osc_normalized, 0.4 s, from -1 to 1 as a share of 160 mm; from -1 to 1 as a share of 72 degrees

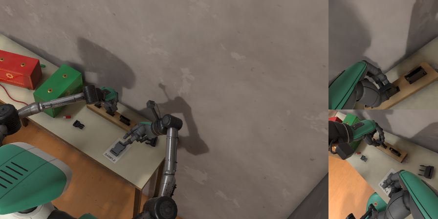R 532 -60 955, -77 45 -45, 63 44 -64, 39, tips 15 9 124, 15 84 125, 7 44 74, -10 40 66, -22 39 60. L 674 116 871, 0 0 -100, -100 3 0, 10, tips 15 -34 125, 24 -59 126, 6 -59 126, -10 -40 66, -22 -39 60. Camera -225 -524 2455, 53 23 -82, 51 -86 9

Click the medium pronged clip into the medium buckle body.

[0.000, 0.000, 0.000, 0.000, 0.000, 0.000, 0.19, 0.000, 0.000, 0.000, 0.000, 0.000, 0.000, 0.000, 0.000, 0.000, 0.000, 0.000, 0.000, 0.000, 0.000, 0.000, 0.001, -0.001, 0.033, 0.000, 0.000, 0.000, 1.00, 0.008, -0.069, -0.028, -0.006, 0.025, -0.012, 0.001, 0.025, -0.017, 0.000, 0.000, -0.016, 0.005, -0.006, -0.013]
